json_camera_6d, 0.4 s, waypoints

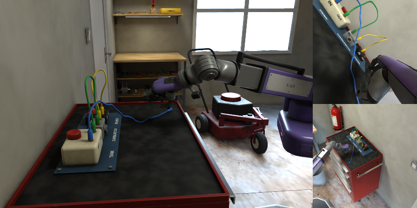R -1 8 943, -26 72 64, -96 -27 -9, 7, tips 18 29 104, 18 67 105, 6 36 87, -9 32 78, -18 32 70. Camera 363, -1 -95 -31
{"arm": {"position": [-0.001, 0.008, 0.943], "rotation": [-0.104, 0.641, -0.760, -0.959, -0.267, -0.095], "gripper": 0.007, "thumb": [0.018, 0.029, 0.104], "index": [0.018, 0.067, 0.105], "middle": [0.006, 0.036, 0.087], "ring": [-0.009, 0.032, 0.078], "little": [-0.018, 0.032, 0.070]}}

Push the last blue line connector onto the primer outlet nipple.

{"arm": {"position": [0.030, -0.005, 1.004], "rotation": [-0.449, 0.547, -0.707, -0.893, -0.240, 0.382], "gripper": 0.008, "thumb": [0.018, 0.028, 0.105], "index": [0.018, 0.066, 0.105], "middle": [0.007, 0.036, 0.086], "ring": [-0.009, 0.031, 0.077], "little": [-0.018, 0.031, 0.069]}}
